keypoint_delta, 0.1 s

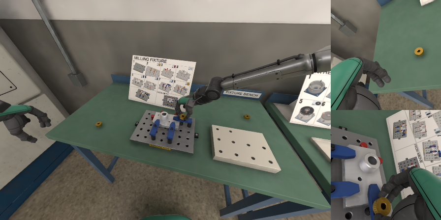R 89 383 397, 0 100 0, -65 1 76, 24, tips 16 27 124, 24 65 125, 6 65 125, -10 42 57, -22 41 52. L -430 302 236, 0 100 0, 20 0 -98, 50, tips 15 -15 125, 23 -79 126, 6 -79 125, -10 -40 66, -21 -39 60. Base. Head -2 35. Camera 472, 0 66 75, 100 0 0

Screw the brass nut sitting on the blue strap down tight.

R501501501487500506517501491t502527490i498486495m499486495r500502499l500501499 L500500500500500505501500496t500500500i500500500m500499500r500500500l500500500 B500500500
